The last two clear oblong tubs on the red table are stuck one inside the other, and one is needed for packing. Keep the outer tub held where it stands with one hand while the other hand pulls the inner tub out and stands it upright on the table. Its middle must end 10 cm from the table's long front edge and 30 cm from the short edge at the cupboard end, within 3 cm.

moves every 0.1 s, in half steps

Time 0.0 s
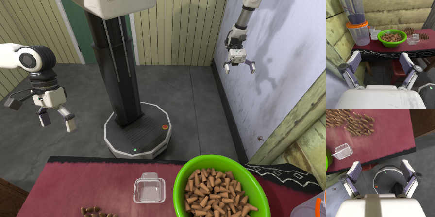C547 R415604325502592461405513528096e337538351 L586602404492518402401509509096e590514457

R499498503 L499498503
R499498503499480509500
R498498501498450520500
R498498501498424532500
R498498501498406539500
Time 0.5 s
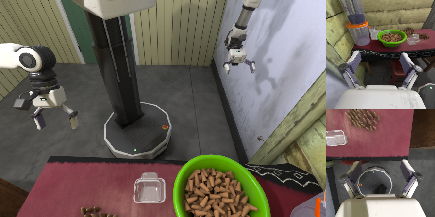C547 R415604325502592461401498490096e337538351 L586602404492518402401508509096e590514457

R499498503498398543500
R499498503498394545500
R499498503498394543500
R499498503498394543500
R499498503498394543500
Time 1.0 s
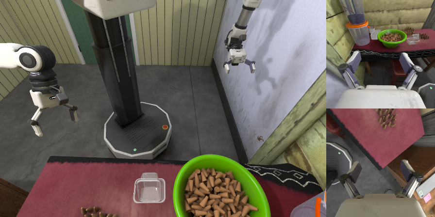C547 R414604325502592461455466417096e337537351 L586602404492518402401508509096e590514457

R501498502498396543491
R489494493496416539500
R472486480492444532485
R468482473487462525500
R476484472488468521491e550362397 L500500500
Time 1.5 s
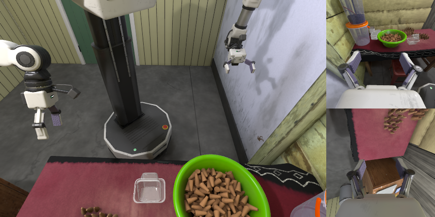C547 R410602321498590456518457412074e338524342 L586602404492518402401508509096e590514457

R489488479494468519500e574372395
R499492484496466520491e575400416
R504498486498466520500e578426432
R507504489499464517490e595436430
R514512491501464516500e617436427
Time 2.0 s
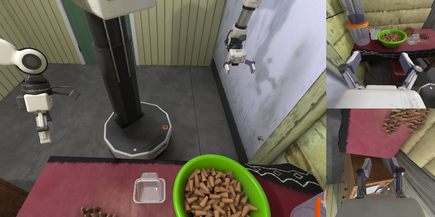C547 R410601316498588452547458422050e357501321 L586602404492518402401509509096e590514457

R520520491504464518491e633446430
R525526492506466517500e642464438
R531532492505464515491e647478449
R535540490505464515500e653494459
R540546489503464514491
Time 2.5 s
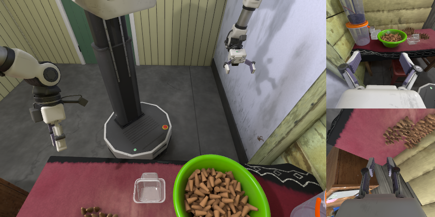C547 R418611313501589454577470443029e392494307 L586602404492518402401508509096e590514457

R548552486503464514500
R558560485502462512491
R568564483501462510500
R577566485500462506500
R586566486499464503500
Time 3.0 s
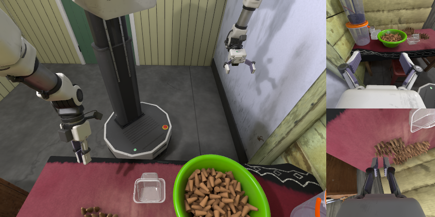C547 R433625309506589456592478468014e431503307 L586602404492518402401508509096e590514457

R589564489500468500500
R592558492499470498500
R595554495497472497500
R599550499496474495500
R600546502496474493500
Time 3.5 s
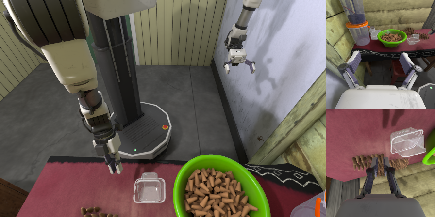C547 R460642307519588457597477495014e456516317 L586602404492518402401508509096e590514457

R575532502497480492500
R537514502
hold
hold
hold
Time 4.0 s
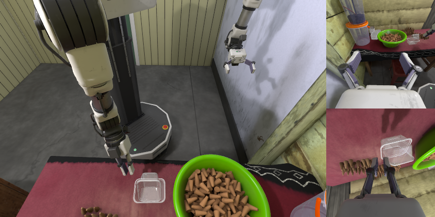C547 R468645308524588458597474502014e462520321 L586602404492518402401508509096e590514457

hold
hold
R497496499
hold
hold
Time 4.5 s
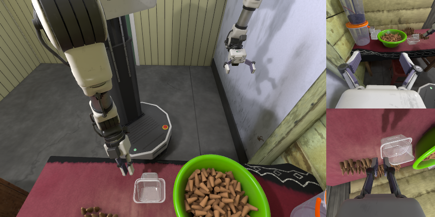C547 R467645307524587458597474502014e461520321 L586602404492518402401508509096e590514457

hold
R504526488
R513552475
R516562472
R515552476
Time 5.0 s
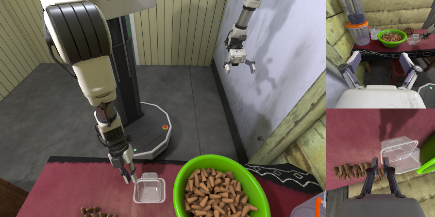C547 R470655303524588458597474502014e461528323 L586602404492518402401508509096e590514457

R511540482
R508532485
R504518492
hold
hold
R498498501500500500486
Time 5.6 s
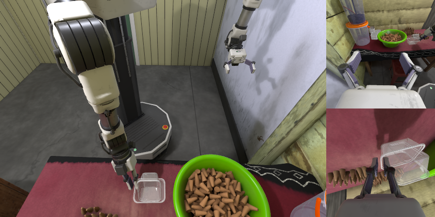C547 R472660300524588458597474502014e461534325 L586602404492518402401508509096e590514457

hold
hold
hold
hold
hold
R500496500
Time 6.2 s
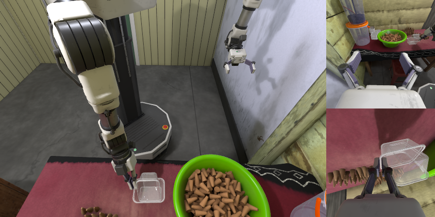C547 R472660300524588458597474502004e461534325 L586602404492518402401508509096e590514457

R500482500
R499466503
R499456503
R498458501
R497472499
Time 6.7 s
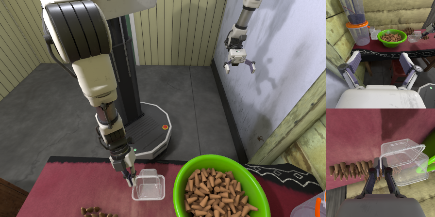C547 R472652300524588458597474502004e461527323 L586602404492517402401508509096e590514457

hold
hold
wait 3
R499500503
hold
hold
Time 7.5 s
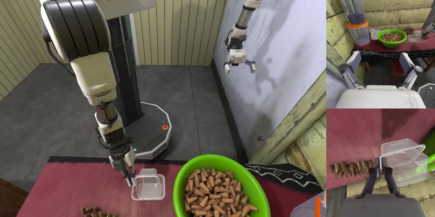C547 R472652300524588458597474502004e461526322 L586602404492518402401508509096e590514457

hold
R498494524 L466516480508500506488
R498490549 L431534458516498511476
R499490561 L411544443522498514500
R501492561 L413546443523498511484
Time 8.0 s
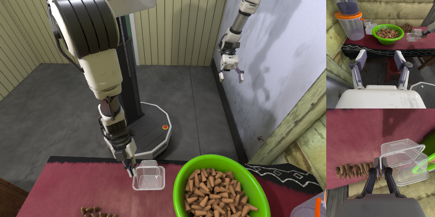C547 R472650309524588458597474502004e465525324 L574609396492527404400500509069e586516446

R505494559501500502500 L417546441521498512500
R510494560 L417548441521498512489
R514496561 L418548439521498512500
R518496559 L420548438521498512489
R523498558498500501500 L422550438519498513500
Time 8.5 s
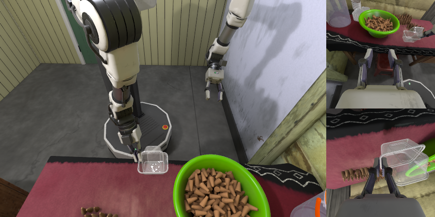C547 R475649324523588458597475502004e474525333 L554622380489543410401488506041e570520422

R527500554499500503500 L425550439518498511491
R534504552 L426550436518498511500
R537504549 L426550436520498510491
R542506545 L428552436518498511500
R545506540 L428552437518498509491
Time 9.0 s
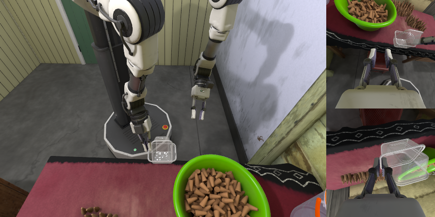C547 R485651336522588458597476502004e485527346 L535635363486555418403477502020e550526407

R548510537501500502500 L430552437518498509500
R546508531 L435548439516498509500
R532504519 L458530461511498507500
R513500508 L483510487
hold
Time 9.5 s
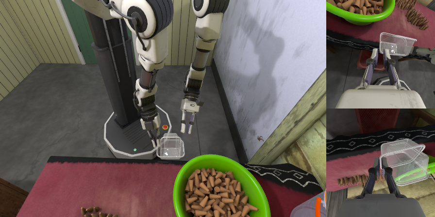C547 R493652341521588458597477502004e491527354 L525644353483561423404472498014e537532402

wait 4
L501498502
hold
hold
hold
L494514483
L490532463
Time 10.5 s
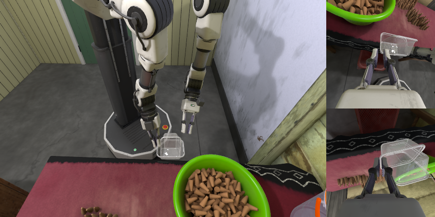C547 R493652341521588458597477502004e491527354 L525644352483562423404472498014e536533402

L488536458
L490530463
L490522472
L491518480
L494510487
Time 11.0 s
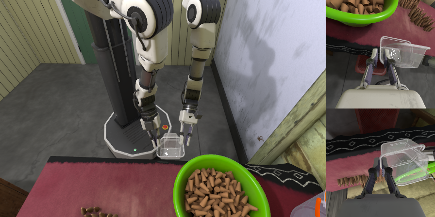C547 R493652341521588458597477502004e491527354 L522652343483562423404472499014e532542404

hold
hold
hold
hold
L499498503500500500486
hold
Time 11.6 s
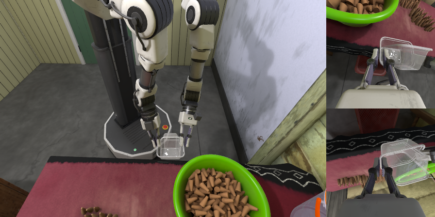C547 R492652341521588458597477502004e491527354 L522653342483562423404472498005e532543405

hold
hold
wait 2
R499498503500500500510
hold
hold
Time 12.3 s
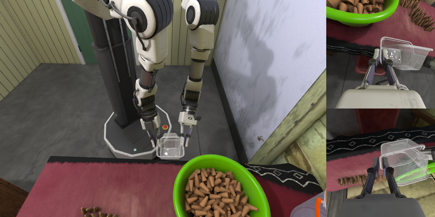C547 R492652341521588458597477502016e491527354 L522653342483562423404472498004e532543404

hold
R495484504
R489460512501502502500
R485442513506504506500
R484442503511506513500
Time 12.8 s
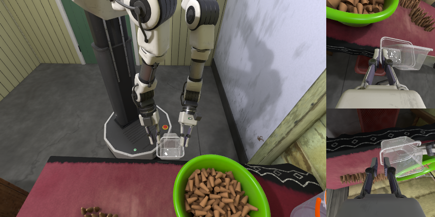C547 R491646343519589459598479500016e493521356 L522653342483562423404472499004e532543405

R484450491517508520500
R484460482525510523500
R485466482528510522500
R490472482532508519500
R495476485534508514500
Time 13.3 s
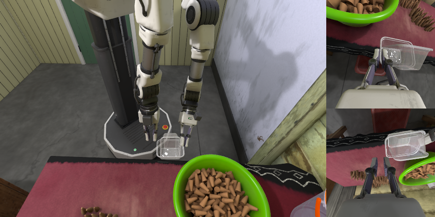C547 R488637339503597475600495492016e492505351 L522653342483562423404472498004e532543405

R497478486536506507500
R498480488537506502500
R501484489537506498500
R505486490539506496503
R508488491539506489500
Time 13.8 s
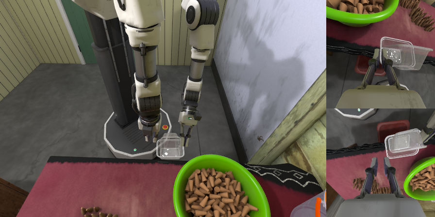C547 R488633335497600505599503486016e482500338 L522653342483562423404472498004e532543404

R508492487538506487503
R512496485535508484500
R517498482534508482500
R521502482532510481500
R518504485524508484500
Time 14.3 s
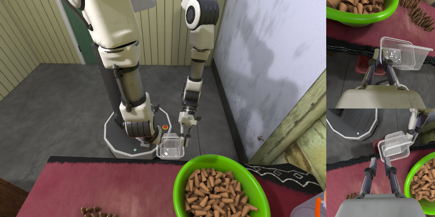C547 R492631331511593536598496480020e471506327 L522653342483562423404472498004e532543404

R511502494
hold
hold
R499498503
R499502503
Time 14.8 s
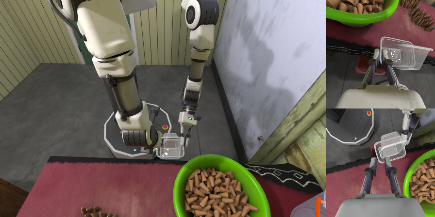C547 R494632329517589542597493477020e469508325 L522653342483562423404472498004e532543404

R504522511
R509542520
R510548522
R509540520
R506530517
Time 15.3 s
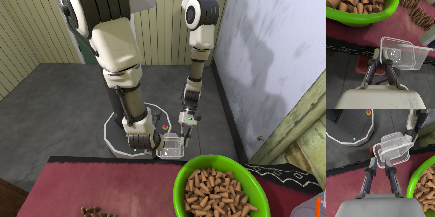C547 R495640332516589543597493477020e471517328 L522653342483562423404472498004e532543404

R505524515
R501514510
hold
hold
hold
hold
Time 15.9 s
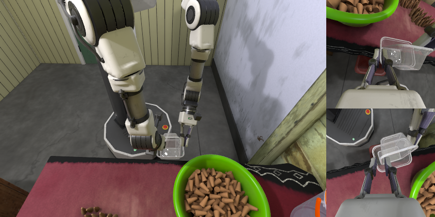C547 R496644334517589542597493477020e472520329 L522653342483562423404472498004e532543404

R499498503500498500480
hold
hold
hold
R501498504
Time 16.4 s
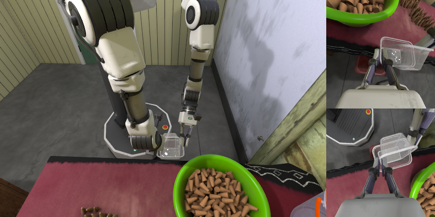C547 R496644334516589543597493478004e472520329 L522653342483562423404472498004e532543404

hold
R499490503
R499474503
R499454503
R501440504
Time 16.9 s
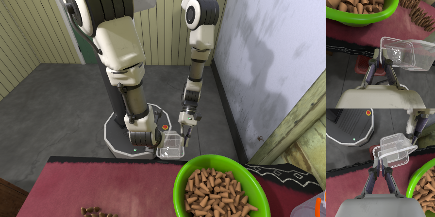C547 R496639334517589542597492478004e472516328 L522653342483562423404472498004e532543404

R501432504
R501426504
R499440504
R499468504
hold
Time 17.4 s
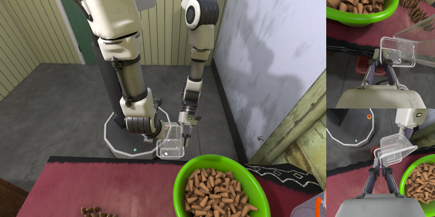C547 R496626335516589542597493478004e473501328 L522653342483562423404472498004e532543405

hold
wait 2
R499498503
hold
R499498504
hold
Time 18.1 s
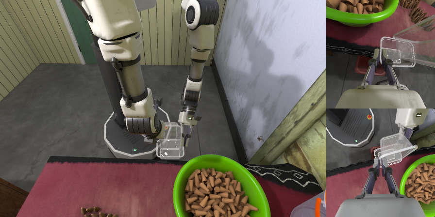C547 R496626335516589543597493478004e473502328 L522653342483562423404472498004e532543404

hold
hold
R462496494488498508500
R425496485476496516500
R410498482468494519500
R413502485467494520500
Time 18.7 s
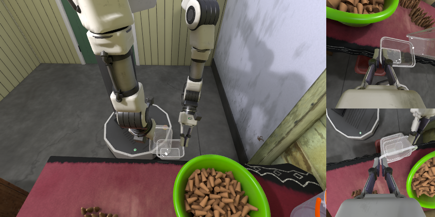C547 R485626332508595531598498481004e470497326 L522653342483562423404472499004e532543404

R419506485466496518500
R426508487464496518500
R431512489463496517500
R432514491463496515500
R429518496462498513500
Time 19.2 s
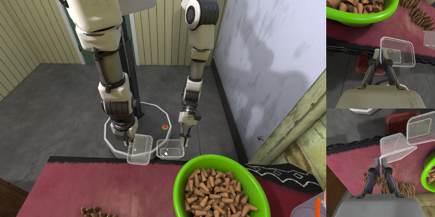C547 R466628327495600502598505483004e468495325 L522653342483562423404472498004e532543405

R433520495461498509500
R436522492460496505500
R439524489460496501500
R441526488460496494500
R442530490461496492500
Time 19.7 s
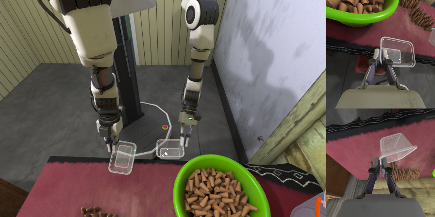C547 R451634324493595470599502484004e466507323 L522653342483562423404472498004e532543404

R442536490460496488500
R441540488461496486500
R441544488463494485500
R442548490465492484500
R442554490465490482500
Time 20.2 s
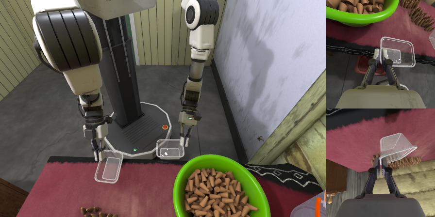C547 R437645320506582443599486490004e456532321 L522653342483562423404472498004e532543404

R446556491467490484500
R456552496475490487500
R470546499484492491500
R485538501492496494500
R496530501
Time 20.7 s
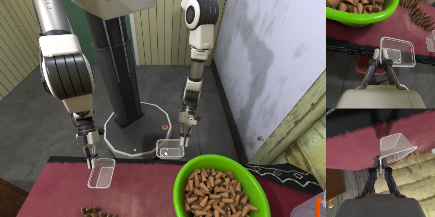C547 R428657318518569430597475500004e445554326 L522653342483562423404472498004e532543405

R501518502
hold
hold
R499498503
hold
R499498503500500500510
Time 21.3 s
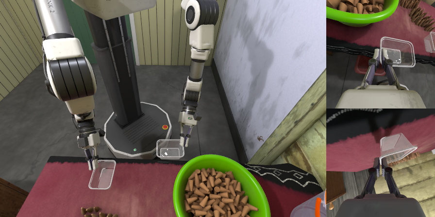C547 R427660318518568429597475500004e445556328 L522653342483562423404472498004e532543405

hold
hold
hold
R499486509
R496466525
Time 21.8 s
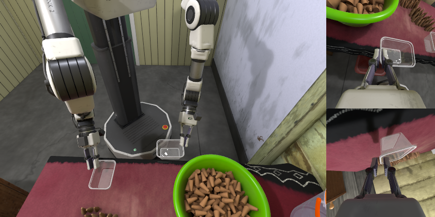C547 R427659319518568429597475500016e445556328 L522653342483562423404472498004e532543405

R501448535501500502500
R515440537503498501500
R537440536506498500500
R564440533510496499500
R583444533515496499500
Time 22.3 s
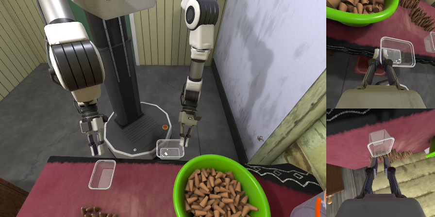C547 R436644328519573434597475501016e453546326 L522653342483562423404472498004e532543405

R594450534515496499500
R596460535515496499500
R599470537515494499500
R601480538515494499500
R603490537515494499500
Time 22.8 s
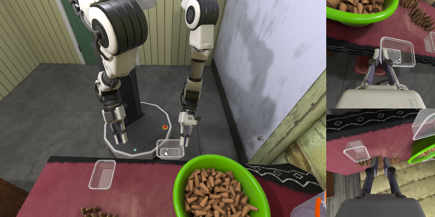C547 R460637336522580445597475501016e477529336 L522653342483562423404472499004e532543405

R603500537515496499500
R603510537515496499500
R601516538515496499500
R599524538515496499500
R577520529511496501500
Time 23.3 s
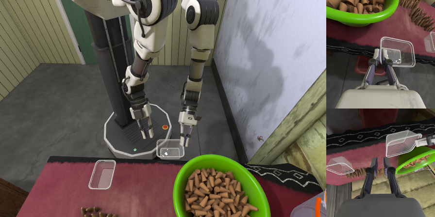C547 R486641346523586455597474501016e493520356 L522653342483562423404472498004e532543404

R541510516
R510500505504498499500
hold
hold
hold
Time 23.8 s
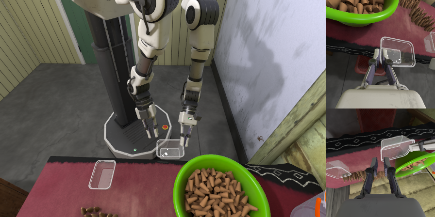C547 R489642346524587457597474502016e495519359 L522653342483562423404472498004e532543405

hold
R507526489500500500497
R513550477
R515554474
R510540480502498499500
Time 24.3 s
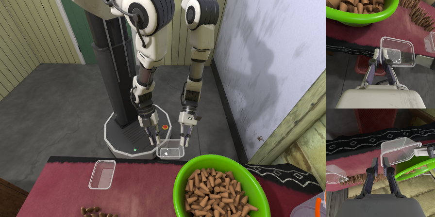C547 R491651342524587458597474502013e491526355 L522653342483562423404472498004e532543405

R505522490
hold
R501498504
hold
R501498502500500500487
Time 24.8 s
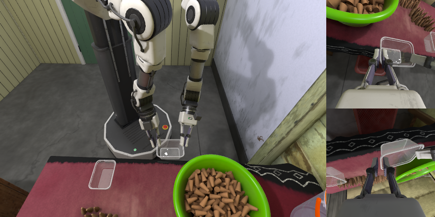C547 R492652341524588458597474502013e490528353 L522653342483562423404472498004e532543404

hold
hold
hold
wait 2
L500498500498500501510
hold
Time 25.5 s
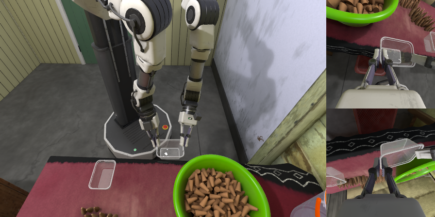C547 R492652341524588458597474502004e490528353 L522653342483561423404472499006e532543405

L499498503
hold
L499488511
L504470524
R479496494 L508452544500500500518
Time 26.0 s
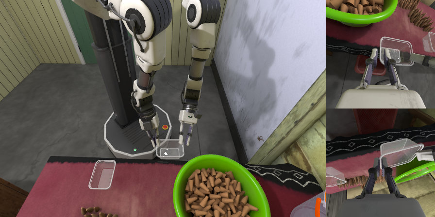C547 R492652341524588458597474502004e490528353 L522651343483561423404472499016e533540404

R444490483 L513440557
R420488463 L515434569500500500540
R420490444 L515428575500500500531
R437496426 L510440562
R454502412 L505468534
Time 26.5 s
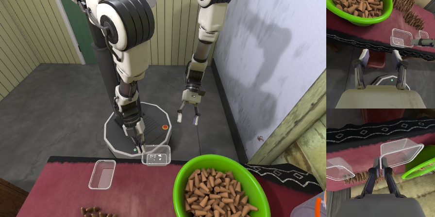C547 R476651330525588459597474502004e478528338 L526634360484561423404472498060e539523400

R470506405
R483508400 L501500502
R491508404 L501498502
R496510413
R500514430
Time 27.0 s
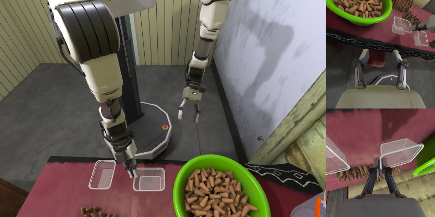C547 R472653308524588459597474502004e464528324 L526634361483561423404472498060e540522400

R501520460
R501524485
R499526498
R501520502
hold
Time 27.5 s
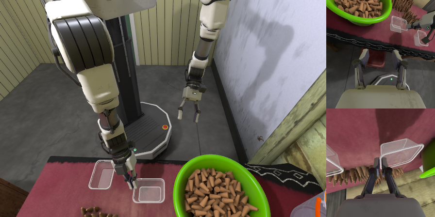C547 R472660300524588458597474502004e461534325 L526634361483561423404472498060e540522400

hold
hold
R501498502500500500510
hold
hold
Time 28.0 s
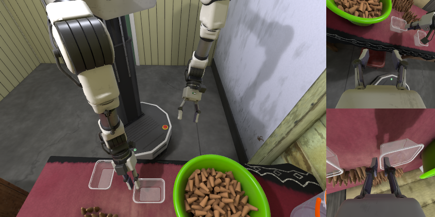C547 R472660300524588458597474502016e461534325 L526634361483561423404472498060e540522400

R499498503
R496486508
R491462518
R489436523500500500518
R485420526
